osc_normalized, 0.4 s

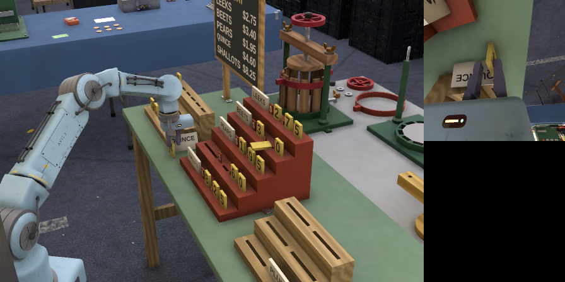R 679 -230 53, 0 0 -100, -49 87 0, 20. Base. Camera -798 -641 893, 86 16 -48, 17 -99 -3

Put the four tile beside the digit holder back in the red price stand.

[0.000, -0.002, 0.000, 0.000, 0.000, 0.000, 0.96, 0.000, 0.000, 0.000]
